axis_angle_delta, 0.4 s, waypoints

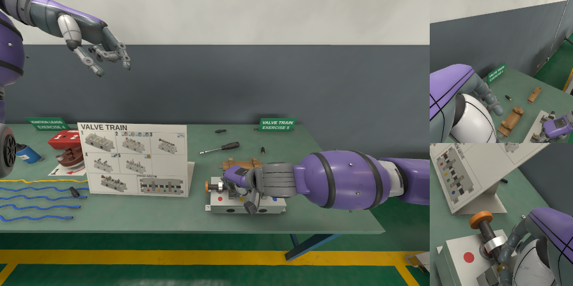R 377 -58 110, 4 3 -100, 78 62 5, 0, tips 12 36 106, 20 56 108, 7 45 62, -10 42 56. L 461 225 488, -40 -49 -77, -77 64 0, 25, tips 15 -19 125, 15 -75 125, 6 -43 74, -10 -40 66. Base. Head 0 42. Camera 116 1 575, 74 0 -67, 0 -100 0

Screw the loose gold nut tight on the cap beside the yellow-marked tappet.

right position: 0.3 -0.4 -0.1; rotation: 0.00 0.00 -1.00 5.5; gripper: 0.0; thumb: 1.0 1.8 -1.1; index: 0.2 -1.7 -1.2; middle: 0.0 0.0 0.0; ring: 0.0 0.1 0.0
left position: 0.1 -0.1 0.0; rotation: 0.75 0.66 -0.04 0.1; gripper: 2.5; thumb: 0.0 0.0 0.0; index: 0.0 0.0 0.0; middle: 0.0 0.0 0.0; ring: 0.0 0.0 0.0
base: 0.0 0.0 0.0
head: -0.1 -0.1
